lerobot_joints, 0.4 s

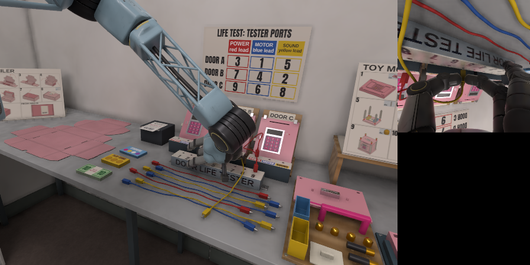R joints -67 80 -51 109 -42 -81 -45, 640 467 64, 19 76 -62, -97 25 0, 4, tips 0 -16 158, 30 94 177, 0 12 161, -30 94 176. Torso joints 590. Base. Camera 375 -188 402, 27 90 -34, 96 -27 5
{"j1.pos": -67.2, "j2.pos": 79.7, "j3.pos": -51.4, "j4.pos": 108.6, "j5.pos": -41.9, "j6.pos": -81.4, "j7.pos": -44.7, "grip.pos": 3, "thumb_x.pos": 0.0, "thumb_y.pos": -16.2, "thumb_z.pos": 158.1, "index_x.pos": 30.3, "index_y.pos": 94.1, "index_z.pos": 176.5, "middle_x.pos": 0.0, "middle_y.pos": 11.5, "middle_z.pos": 160.6, "ring_x.pos": -30.3, "ring_y.pos": 94.4, "ring_z.pos": 176.4, "t1.pos": 589.9, "forward.pos": 0.0, "left.pos": 0.0, "turn_left.pos": 0.0}

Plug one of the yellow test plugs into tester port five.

{"j1.pos": -64.5, "j2.pos": 82.1, "j3.pos": -52.6, "j4.pos": 103.7, "j5.pos": -47.4, "j6.pos": -86.3, "j7.pos": -47.7, "grip.pos": 0, "thumb_x.pos": 0.0, "thumb_y.pos": -0.2, "thumb_z.pos": 148.1, "index_x.pos": 30.3, "index_y.pos": 93.9, "index_z.pos": 177.1, "middle_x.pos": 0.0, "middle_y.pos": -14.5, "middle_z.pos": 143.6, "ring_x.pos": -30.3, "ring_y.pos": 94.2, "ring_z.pos": 176.5, "t1.pos": 589.6, "forward.pos": -0.1, "left.pos": 0.0, "turn_left.pos": 0.0}
